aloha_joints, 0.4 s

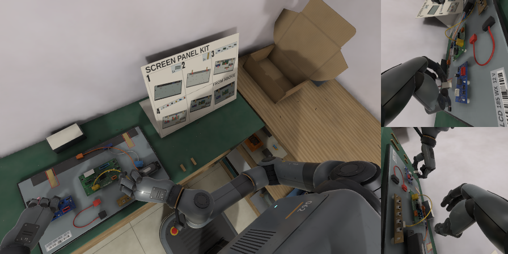R joints 19 12 -76 110 -49 -55 37, 409 189 111, 76 13 -63, 34 75 57, 42, tips 16 18 124, 26 76 124, 6 76 125, -13 41 66. L joints -34 67 19 116 108 -31 -82, 478 443 54, 58 8 -81, -51 82 -28, 2, tips 18 -32 107, 25 -58 109, 6 -44 68, -13 -41 60. Torso joints 618. Base. Camera 280 196 733, 27 -38 -89, -54 -82 18
[-0.590, 1.177, 0.327, 2.022, 1.882, -0.540, -1.426, 0.02, 0.018, -0.032, 0.107, 0.025, -0.058, 0.109, 0.006, -0.044, 0.068, -0.013, -0.041, 0.060, 0.326, 0.213, -1.324, 1.918, -0.858, -0.954, 0.647, 0.44, 0.016, 0.018, 0.124, 0.026, 0.076, 0.124, 0.006, 0.076, 0.125, -0.013, 0.041, 0.066, 0.618, 0.000, 0.000, 0.000]

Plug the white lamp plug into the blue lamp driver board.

[-0.558, 1.030, 0.367, 1.995, 1.942, -0.624, -1.685, 0.00, 0.018, -0.035, 0.106, 0.025, -0.056, 0.108, 0.006, -0.044, 0.068, -0.013, -0.041, 0.060, 0.326, 0.213, -1.324, 1.918, -0.858, -0.954, 0.647, 0.43, 0.016, 0.018, 0.124, 0.026, 0.076, 0.125, 0.006, 0.076, 0.125, -0.013, 0.041, 0.066, 0.618, 0.000, 0.000, 0.000]
